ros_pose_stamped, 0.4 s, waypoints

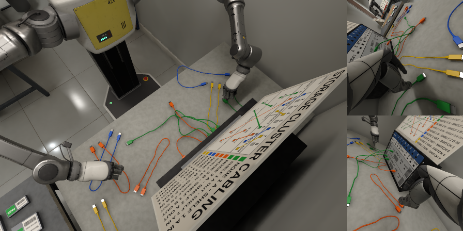R 620 -350 193, 13 22 -97, 66 71 25, 14, tips 15 29 134, 17 72 136, 7 47 80, -11 44 71. L 666 308 76, 30 0 -95, -2 100 0, 14, tips 15 -29 134, 16 -72 136, 7 -47 80, -11 -43 71. Base. Camera 830 -220 941, -29 24 -93, 65 76 -1
right_pose: {position: {x: 0.6201, y: -0.3504, z: 0.1931}, orientation: {x: 0.361, y: 0.924, z: 0.127, w: 0.023}}
right_gripper: {position: 0.0141}
right_thumb: {thumb_x: 0.0150, thumb_y: 0.0292, thumb_z: 0.1342}
right_index: {index_x: 0.0166, index_y: 0.0716, index_z: 0.1357}
right_middle: {middle_x: 0.0072, middle_y: 0.0472, middle_z: 0.0800}
right_ring: {ring_x: -0.0110, ring_y: 0.0435, ring_z: 0.0713}
left_pose: {position: {x: 0.6659, y: 0.3079, z: 0.0757}, orientation: {x: -0.008, y: 0.989, z: 0.000, w: 0.151}}
left_gripper: {position: 0.0142}
left_thumb: {thumb_x: 0.0150, thumb_y: -0.0291, thumb_z: 0.1342}
left_index: {index_x: 0.0164, index_y: -0.0723, index_z: 0.1355}
left_middle: {middle_x: 0.0071, middle_y: -0.0467, middle_z: 0.0800}
left_ring: {ring_x: -0.0105, ring_y: -0.0435, ring_z: 0.0711}
base: {forward: 0.0000, left: 0.0000, turn_left: 0.000}

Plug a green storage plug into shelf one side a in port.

right_pose: {position: {x: 0.6197, y: -0.3508, z: 0.1932}, orientation: {x: 0.361, y: 0.924, z: 0.128, w: 0.023}}
right_thumb: {thumb_x: 0.0154, thumb_y: 0.0291, thumb_z: 0.1342}
right_index: {index_x: 0.0166, index_y: 0.0714, index_z: 0.1357}
right_middle: {middle_x: 0.0071, middle_y: 0.0464, middle_z: 0.0790}
right_ring: {ring_x: -0.0110, ring_y: 0.0437, ring_z: 0.0708}
left_pose: {position: {x: 0.6599, y: 0.3065, z: 0.0137}, orientation: {x: 0.009, y: 0.988, z: 0.001, w: 0.151}}
left_gripper: {position: 0.0144}
left_thumb: {thumb_x: 0.0154, thumb_y: -0.0305, thumb_z: 0.1342}
left_index: {index_x: 0.0163, index_y: -0.0704, index_z: 0.1354}
left_middle: {middle_x: 0.0070, middle_y: -0.0470, middle_z: 0.0794}
left_ring: {ring_x: -0.0105, ring_y: -0.0438, ring_z: 0.0705}
